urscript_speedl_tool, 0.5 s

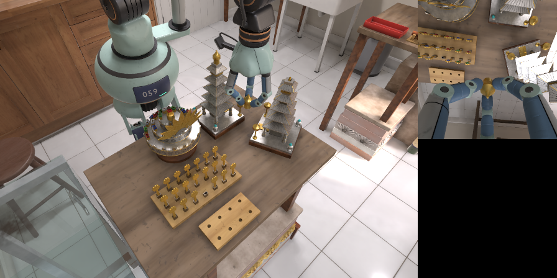R 82 408 477, 1 100 0, 96 -1 30, 18, tips 0 -16 146, 15 8 146, -15 8 146. Base. Camera 655, -2 76 65, 100 3 0

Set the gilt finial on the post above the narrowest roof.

speedl(in_tool([0.063, 0.192, -0.046, 0.02, 0.01, -0.73]), a=5)
rq_move(250)
set_thumb([0.000, 0.000, 0.000])
set_index([0.000, 0.000, 0.000])
set_middle([0.000, 0.000, 0.000])
set_base([0.000, 0.000, 0.000])
